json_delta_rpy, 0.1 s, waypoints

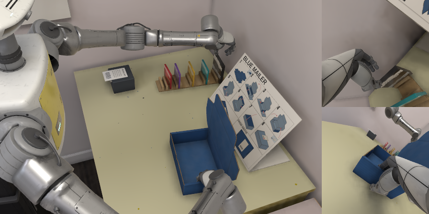R 590 -129 22, -2 24 -97, -8 97 24, 16, tips 16 34 134, 25 67 136, 6 67 135, -11 67 131. L 843 515 163, -2 34 -94, -100 -7 0, 36, tips 14 -25 134, 25 -77 135, 7 -77 135, -11 -43 71. Base. Camera 328 -710 1074, 12 70 -71, 99 -16 1

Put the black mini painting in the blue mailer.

{"right": {"position": {"x": 0.3, "y": -0.1, "z": 0.4}, "thumb": {"thumb_x": 0.5, "thumb_y": 0.3, "thumb_z": 0.0}, "index": {"index_x": -0.1, "index_y": 0.2, "index_z": -0.9}, "middle": {"middle_x": 0.0, "middle_y": 0.2, "middle_z": 0.1}, "ring": {"ring_x": 0.0, "ring_y": -0.1, "ring_z": 0.0}}, "left": {"position": {"x": 1.0, "y": -0.5, "z": -16.3}, "rotation": {"roll": -0.1, "pitch": -0.1, "yaw": -1.0}, "thumb": {"thumb_x": -0.1, "thumb_y": -0.2, "thumb_z": 0.0}, "index": {"index_x": 0.0, "index_y": 0.1, "index_z": 0.0}, "middle": {"middle_x": -0.7, "middle_y": 0.5, "middle_z": 0.0}, "ring": {"ring_x": 0.0, "ring_y": 0.0, "ring_z": -0.1}}, "base": {"forward": 0.3, "left": -0.1, "turn_left": 0.0}}
